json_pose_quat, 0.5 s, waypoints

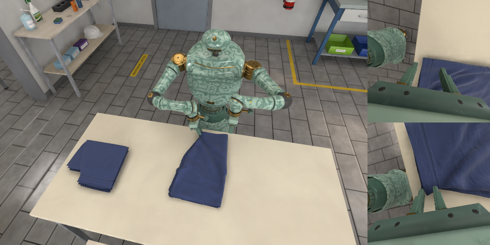R 493 -23 35, 1 32 -95, 100 -2 0, 22. L 495 163 121, 0 0 -100, 100 -1 0, 55. Base. Camera 1356 100 1106, -64 -17 -75, -23 97 -3
{"right": {"position": [0.493, -0.023, 0.035], "rotation": [0.113, -0.703, -0.692, -0.115], "gripper": 0.022}, "left": {"position": [0.495, 0.163, 0.121], "rotation": [0.001, -0.711, -0.703, -0.001], "gripper": 0.055}, "base": [0.000, 0.000, 0.000]}

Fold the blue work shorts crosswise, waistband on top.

{"right": {"position": [0.491, -0.012, 0.045], "rotation": [0.103, -0.706, -0.690, -0.122], "gripper": 0.036}, "left": {"position": [0.495, 0.163, 0.111], "rotation": [-0.017, -0.711, -0.703, 0.005]}}
